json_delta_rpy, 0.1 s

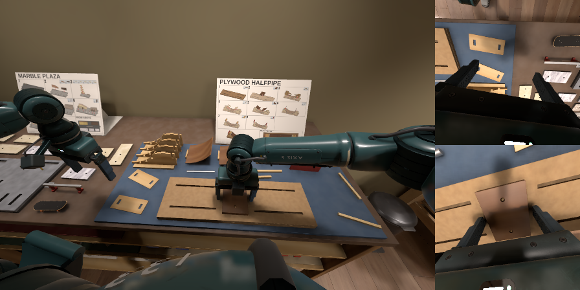R 395 36 906, 0 0 -100, 20 -98 0, 96. L 305 444 1013, 0 0 -100, 0 100 0, 110. Base. Head 15 41. Camera 111 21 1377, 73 19 -66, 25 -97 0

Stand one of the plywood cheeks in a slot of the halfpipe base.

{"right": {"position": {"x": -0.2, "y": -0.1, "z": 3.8}}, "left": {"position": {"x": 4.6, "y": -1.9, "z": -1.0}, "rotation": {"roll": 0.0, "pitch": 0.0, "yaw": -2.0}, "grip": 0.64}}
